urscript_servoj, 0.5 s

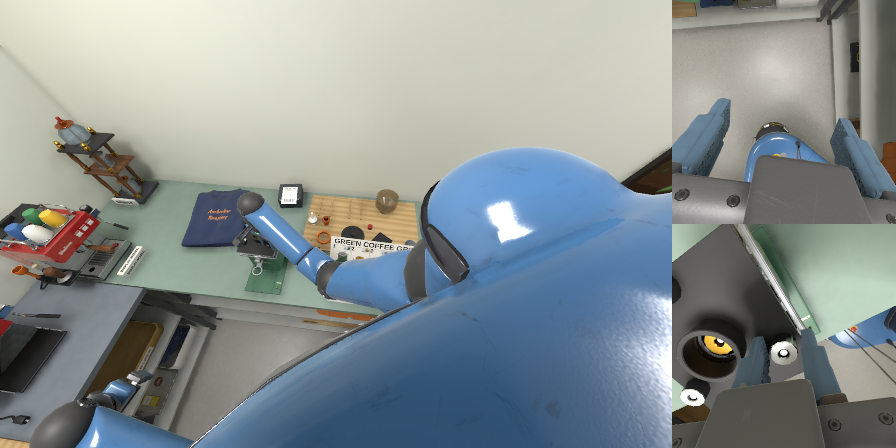R joints -13 24 85 0 -109 77, 564 -108 1021, 0 0 -100, -90 -43 0, 31. L joints 30 -11 129 0 -98 0, 376 387 1032, 29 18 -94, 50 -86 -1, 94. Torso joints 826. Base. Head -38 55. Camera 87 -44 1741, 45 -35 -82, -62 -79 0
servoj([-0.2212, 0.4256, 1.4811, -0.0045, -1.9067, 1.3418]) # right
rq_move(170) # right
servoj([0.5186, -0.1917, 2.2463, -0.0084, -1.7060, 0.0034]) # left
rq_move(0) # left
set_torso([0.826])
set_base([0.000, 0.000, 0.0000])
set_head([-0.6632, 0.9602])

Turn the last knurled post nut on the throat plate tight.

servoj([-0.2179, 0.4234, 1.4824, -0.0017, -1.9018, 0.3186]) # right
set_base([0.000, 0.000, 0.0003])
